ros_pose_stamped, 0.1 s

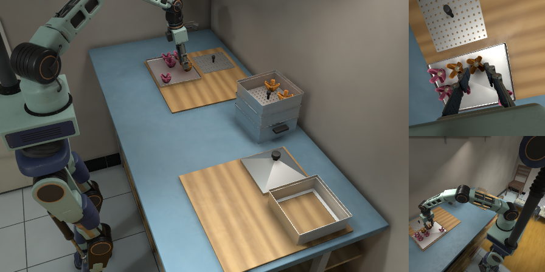R 613 360 912, 15 1 -99, 0 -100 -1, 43. Base. Camera 118 -1148 1822, 28 71 -65, 93 -37 0
pose: {position: {x: 0.6129, y: 0.3596, z: 0.9117}, orientation: {x: -0.997, y: 0.002, z: -0.076, w: 0.005}}
gripper: {position: 0.0426}
base: {forward: 0.0000, left: 0.0000, turn_left: 0.000}

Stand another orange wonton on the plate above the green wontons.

pose: {position: {x: 0.6135, y: 0.3583, z: 0.9287}, orientation: {x: -0.997, y: 0.002, z: -0.077, w: 0.005}}
gripper: {position: 0.0408}
base: {forward: -0.0001, left: 0.0001, turn_left: 0.000}
